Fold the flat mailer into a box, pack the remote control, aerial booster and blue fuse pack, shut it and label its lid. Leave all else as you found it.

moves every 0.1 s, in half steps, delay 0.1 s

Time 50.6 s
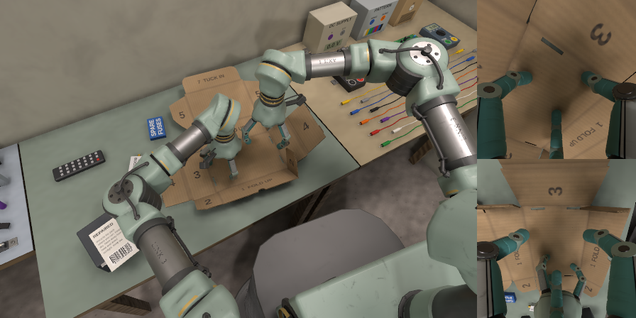C558 R520664375499600500483499401088t500447647i545526647m455526647e590595367 L491684364500600501400500508080t500549647i542476645m459476646e447632309

R498570498
R500570498
R500566500
R502558500
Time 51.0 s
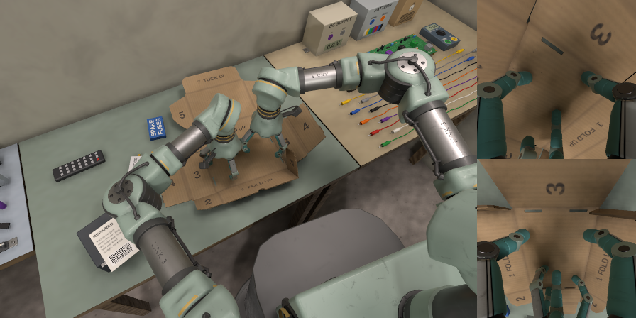C558 R520677374500600500484500401088t500448647i545526647m455526647e588604368 L491684364500600501400500508080t500549647i542476645m459476646e447632309

R502550500
R500540500
R500534500
R500522500
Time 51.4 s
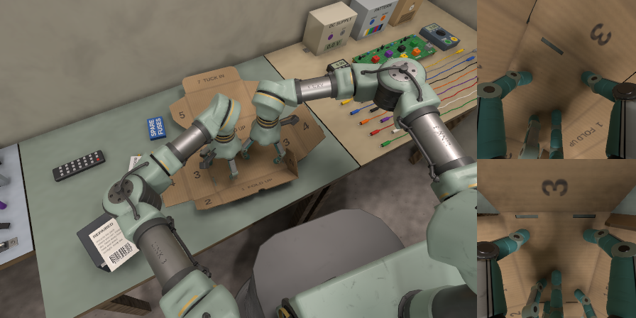C558 R520684374500600500484500401088t500448647i545526647m455526647e588608368 L491684364500600501400500508080t500549647i542476645m459476646e447632309

hold
hold
Rm498500501
Ri499500501
hold
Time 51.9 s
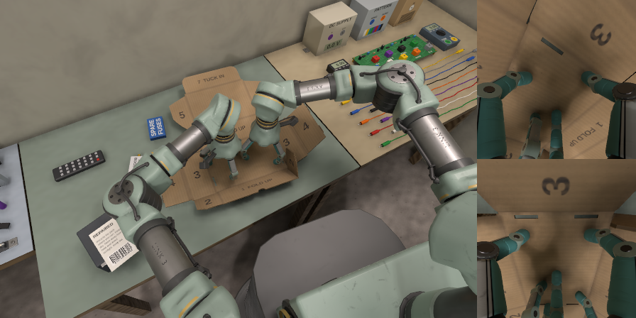C558 R520685374500600499484499401088t500448647i546526646m456526646e587608368 L491684364500600501400500508080t500549647i542476645m459476646e447633309

L499510496
Ri498500501 L499496496
Rm497500501 L495482495
Ri498500502 L488464492i503498501
Rt500499500m497500501 L479450490t500501500i503499501m497498500
L470442486
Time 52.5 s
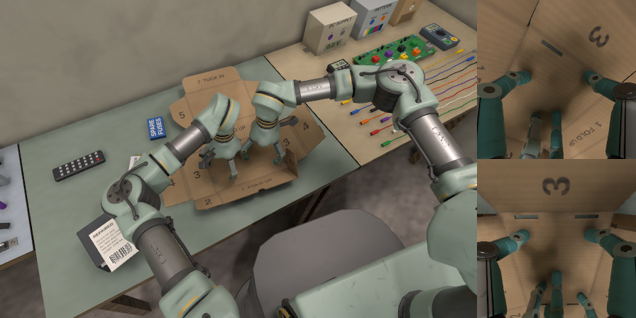C558 R520685374500600499484499401088t500448647i546527646m456526646e588608368 L490683363500600500400500508085t500551647i543475646m456475647e446631309

Rm496500501 L456440477500498498500t500508500i507496500m493496500
R502518498502500500500 L442436462500492492500t500516500i514492500m486492500
Ri497499501 L432440443502484483500t500523500i520488500m480489500
L428454424504476472500t500521500i521488499m480488499
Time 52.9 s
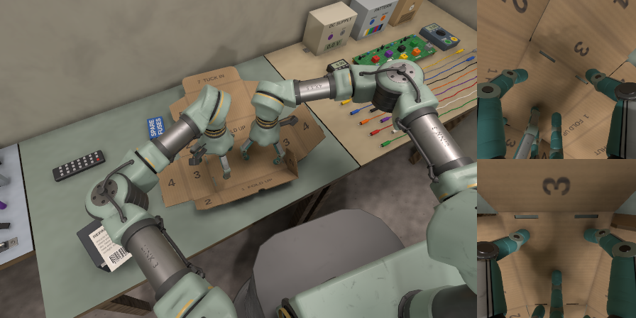C558 R519684374500600499484499401088t500448647i546526647m456526646e587608368 L483673359502600501400502506108t500563647i554469647m446469647e438625303

Rm495500501 L429468411505470466500t500513500i514492499m486492499
L432480405504468462500t500507499
L436484404504466462500t500505499
L438488403504466462500t500502499
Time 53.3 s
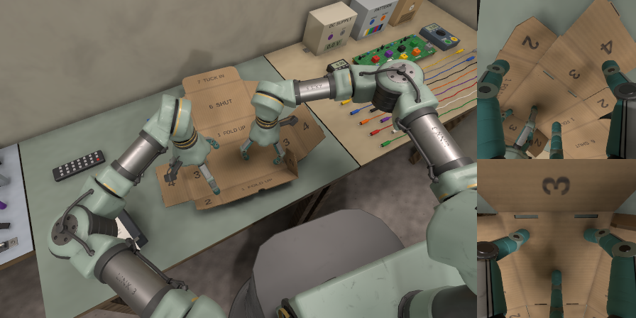C558 R519684374500600499484499401088t500447647i546526647m456526647e588608368 L473668346519598505402520491142t500581647i571459646m429459646e425630283

Rm494501501 L440488407504466462500e451542355
Ri496500501 L443488410504468464500t500499500e462536359
L450490423504474470500
L462492441503480477500
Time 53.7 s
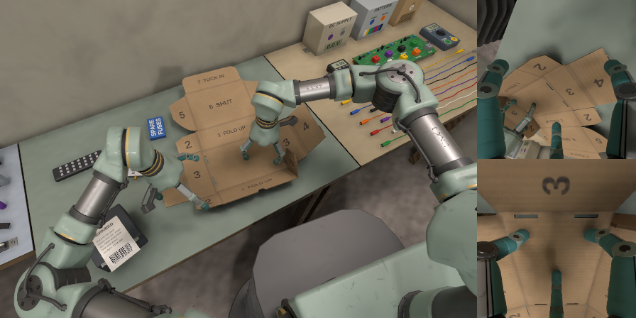C558 R519684374500600499484499401088t500447647i546526647m456526647e588608368 L464666332537592513411539475142t500582646i571459646m429459646e418636261

Rm493501501 L475494461502486483500
hold
hold
Ri495500501
